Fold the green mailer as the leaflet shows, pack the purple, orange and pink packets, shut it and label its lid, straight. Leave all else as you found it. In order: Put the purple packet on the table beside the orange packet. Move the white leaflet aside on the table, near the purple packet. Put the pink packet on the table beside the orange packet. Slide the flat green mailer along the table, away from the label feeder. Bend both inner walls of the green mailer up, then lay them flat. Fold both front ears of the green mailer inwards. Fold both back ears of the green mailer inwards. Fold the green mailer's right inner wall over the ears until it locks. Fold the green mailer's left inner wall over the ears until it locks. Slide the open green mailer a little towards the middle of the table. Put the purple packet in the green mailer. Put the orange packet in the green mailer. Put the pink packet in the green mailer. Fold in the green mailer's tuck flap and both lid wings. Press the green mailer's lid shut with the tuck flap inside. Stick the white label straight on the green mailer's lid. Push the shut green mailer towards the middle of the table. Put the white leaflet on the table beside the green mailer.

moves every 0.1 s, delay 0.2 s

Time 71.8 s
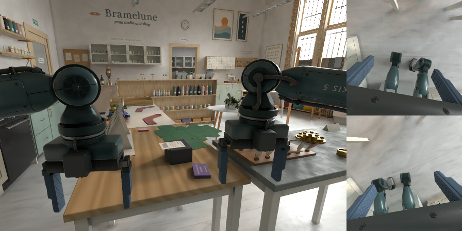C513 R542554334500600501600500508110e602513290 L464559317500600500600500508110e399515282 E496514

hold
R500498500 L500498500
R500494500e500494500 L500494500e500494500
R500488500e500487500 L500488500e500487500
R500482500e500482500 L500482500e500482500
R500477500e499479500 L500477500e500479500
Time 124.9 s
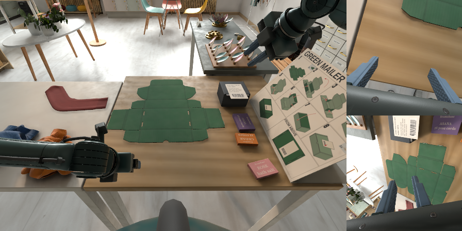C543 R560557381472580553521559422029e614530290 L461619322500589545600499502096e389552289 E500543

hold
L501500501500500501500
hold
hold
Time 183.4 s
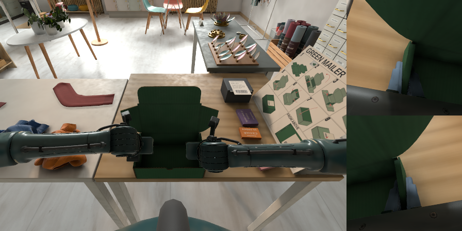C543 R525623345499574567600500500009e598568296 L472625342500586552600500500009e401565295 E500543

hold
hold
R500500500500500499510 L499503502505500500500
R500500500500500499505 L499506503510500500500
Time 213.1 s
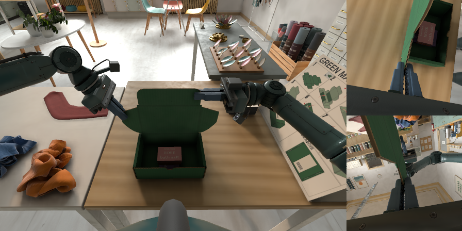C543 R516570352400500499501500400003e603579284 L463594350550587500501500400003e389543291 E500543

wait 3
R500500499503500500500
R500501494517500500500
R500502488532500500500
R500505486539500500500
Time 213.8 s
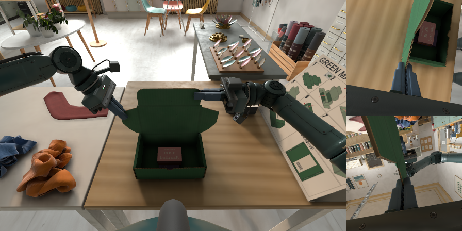C543 R516570352400500500500501400002e603579284 L463594349550587501501500400002e389543291 E500543

R500507486541499500500
R500509488541499500500e498512490
R499511489540499501500e497512490
R500512491540499501500
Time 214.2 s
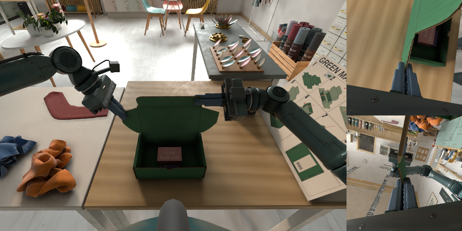C543 R516572346400500500500553415002e603585279 L463594350550587501501501400002e389543291 E500543

R500514492541499500500
R499515494541499500500
R499515496540499500500
R499516499540499500500
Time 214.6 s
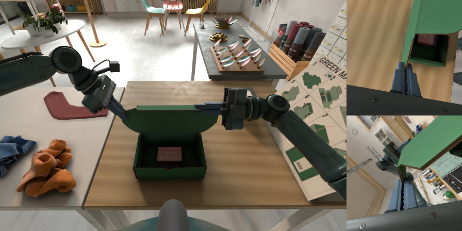C543 R516576342400499500500592461002e601591274 L463594349550587501501501400002e389543291 E500543

R499516501540499500500
R499516503540499500500
R499515505540500499500e489506501
R499514507540500499500e489504503
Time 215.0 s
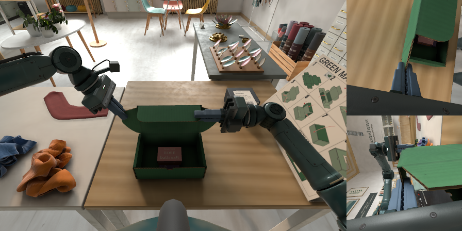C543 R516583342400499500499598521002e596596272 L463594350550587501501500400002e389543291 E500543

R499514509540500500500e487504505
R499512511540500500500
R499510512537500499500
R499507508522500499500
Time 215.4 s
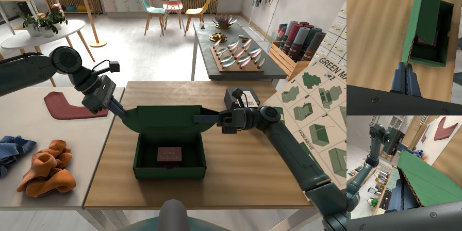C543 R516588345400499499499568574002e590599273 L463594350550587501501500400002e389543291 E500543

R500504502505500499500
R500500495484500499500
R500497490466500499500
R500493488457500499500
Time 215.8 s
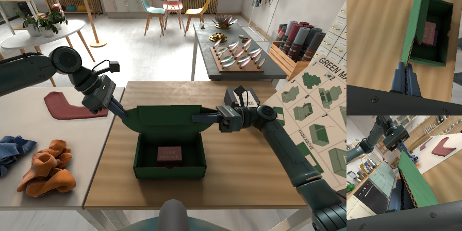C543 R516590348400499499499540592002e587599275 L463594350550587501501501400002e389543291 E500543

R500491489455500499500
R500489491455500499500e517492498
R500487494455499499500e518489501
R500486496455499499500e515488504
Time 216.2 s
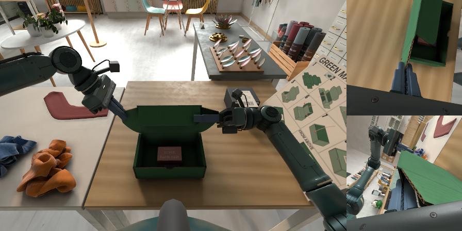C543 R516586343400499500499583556002e592599272 L463594350550587501501501400002e389543291 E500543

R500487498458499499520e513488505
R500492499474499499500
R500496500491500500500
R500499500498500500500
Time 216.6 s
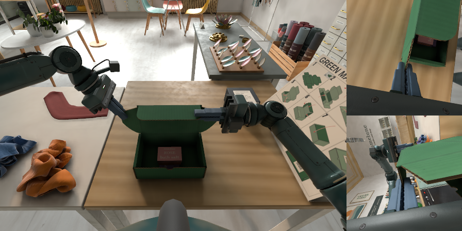C543 R516580341400500499500600494008e599594273 L463594349550587501501500400002e389543291 E500543

R502500500
R515500501
R529500501
R535500500
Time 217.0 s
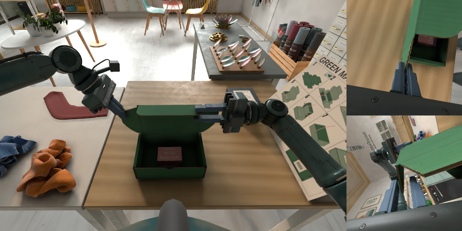C543 R516579341400500499500599486022e600593273 L463594349550587500501500400002e389543291 E500543

R533500500502499499503
R521501502512493494500
R508501503523486489500
R502502504528483486500
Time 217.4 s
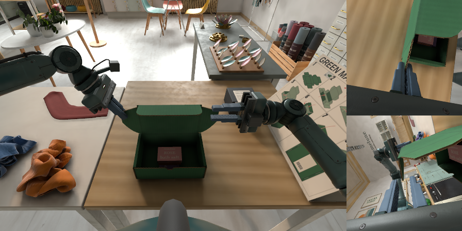C543 R530579341400501499501599487025e605591270 L463594350550587500501500400002e389543291 E500543

R502502504529483486503
R504502504529484486500
R504502505529484486500
R504503506529483486500
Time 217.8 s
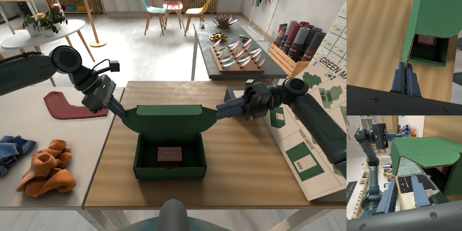C543 R533580343405524481518594528028e602584282 L463594349550587500501500400002e389543291 E500543

R505503507528483486500e498479516
R505502507528484486500
R505501508529484486503
R505501508529484486500
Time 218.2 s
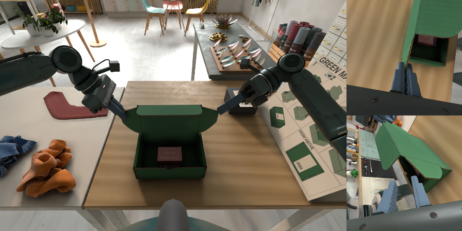C543 R535581345419553475523568570028e600575290 L463594349550587500501500400002e389543291 E500543

R505501509529483486500
R506501510528483486500
R505500510526485487500
R503499506516491492500
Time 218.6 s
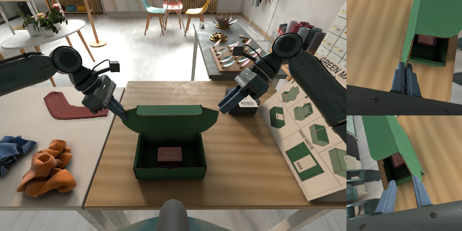C543 R537582349439578487512526596031e600569294 L463594349550587500501500400002e389543291 E500543

hold
R500500500501500500500
hold
hold
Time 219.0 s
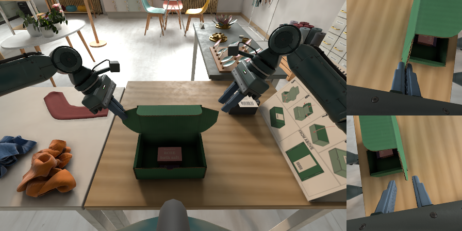C543 R538582352450587499499500600031e601567294 L463594349550587500501500400002e389543291 E500543

hold
hold
R494511499500500500495
R488522498500500500491
R485527497
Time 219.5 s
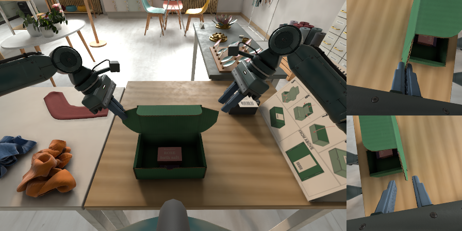C543 R538582352450587500499500600031e602567294 L463594349550587500501500400002e389543291 E500543

R487524497500499500478
R493514498
R498504500
hold
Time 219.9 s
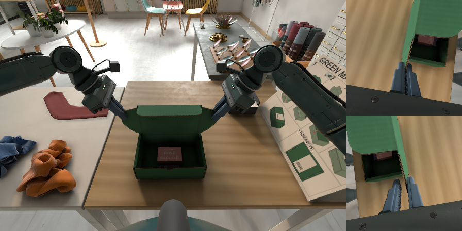C543 R532593351450587499498500600009e599572293 L463594349550587500501500400002e389543291 E500543

hold
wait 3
R500501500499502500500 L501500500500498500500
R500501501499513500500 L503500500500487500500
R501501502500525500500 L506501500500475500500
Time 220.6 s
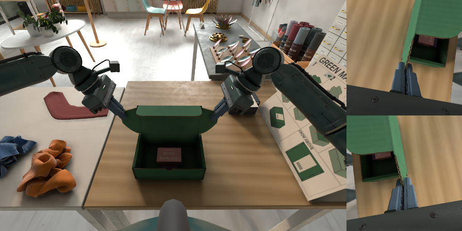C543 R532593351450587500499500600002e599572293 L463594349550587501501500400002e389543291 E500543

R500501503500531500500 L509501501500470500500
R499501504500532500500 L509501503500469500500
R497501505500532500500 L510501505500470500500
R496501506500532500500 L511502506500470500500
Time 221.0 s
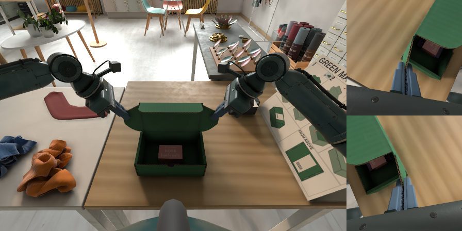C542 R533593352453587517535500594002e603574289 L465594350546587519537500407002e386542288 E500543

R494501506500531500500 L512502506500469500500e510493511
R493501507500531500500 L513502507500469500500
R492501507500531500500 L514502507499470499500
R491501506500531500500 L514502506499470499500
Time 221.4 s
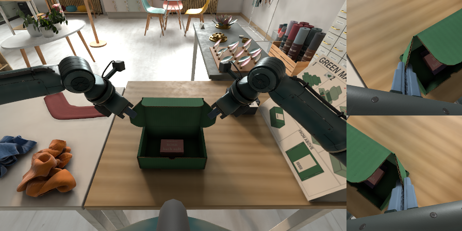C543 R532593354467587537574500567002e602576288 L469594353532587538575501434002e388539291 E500543

R489501503500531500500 L514502502500469500500
R488501500500530500500 L514502499500470500500
R487501499500530500500 L514502499499470499500e530499520
R487501499501528501500 L513503498501472499500
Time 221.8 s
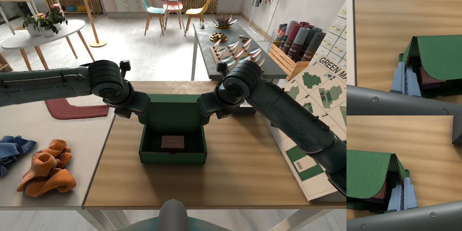C543 R528593355488587548597500525002e593579292 L475593354511586549597501476002e398539299 E500543

R491504495508517501500e489506501 L508506494507483499500
R495507490515505501500 L504509490514495499500
R498509487517500501500 L502511487517500500500
R498510487517499500500 L502512488517501500500
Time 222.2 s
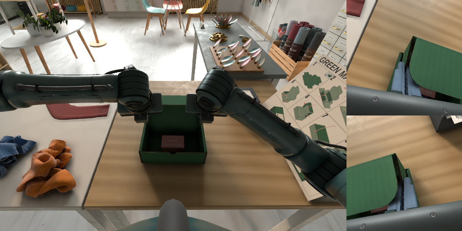C543 R525594353505582557600500491002e583581296 L478594352495582558600500510002e409539305 E500543

R498511488518499500500 L501513489517501501500
R498512489517499501500 L501514489517501501500
R498513490517498500500 L501514490518502501500e506516501
R498513490517497500500 L501514491517503502500
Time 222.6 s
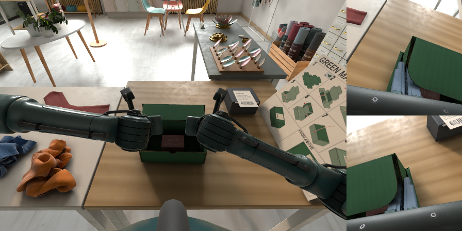C543 R525598348505562578600503491002e590587288 L478599347495563578600497509002e408546305 E500543

R499513491517496499500 L501515492517503502500
R499514492517496499500 L500515493517503503500
R499514493517496499500e510505484 L500515494517503504500
R499514494516496498513 L500514495516503503500
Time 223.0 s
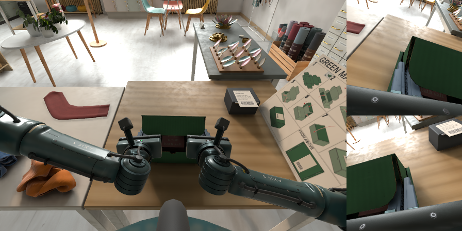C543 R525603345504539592600503495002e595592279 L478604343497539592600496505002e411554305 E500543

R498509495509497499500 L501509497510502503500e505516497
hold
R499500500500499500500 L500501500
R500500498
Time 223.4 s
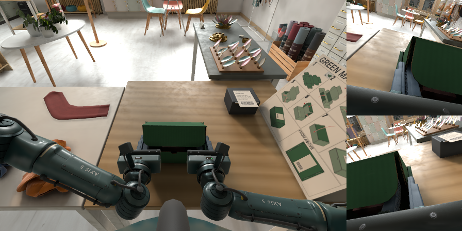C543 R525608343501521598600501499016e598594273 L478609341499521598600498501002e414562304 E500543

R500497485
R500494471
R500492465e504504489
R504492468500500500512e506502490
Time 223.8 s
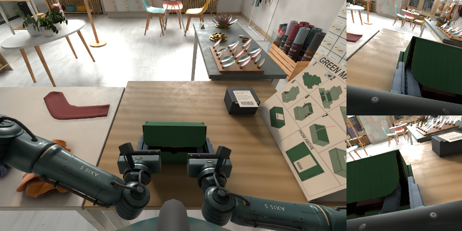C543 R525607338500521598600501499016e599595271 L478609341499521598600499501002e414563303 E500543

R523489483498500500500e523488489
R540486500494500500511
R535485515485500500500e528474496
R520486523476500499500e508488505
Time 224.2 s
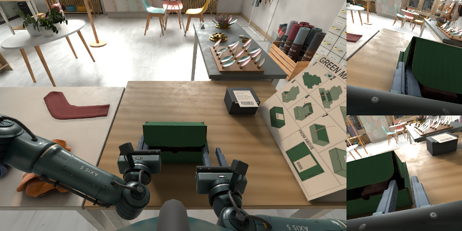C543 R532603328500524597600501500030e604594266 L478609341499521598600499501002e414563303 E500543

R508485524473498497505e493497516
R499485522472493494500e485493532
R491484520472488491511
R481483513479481485500
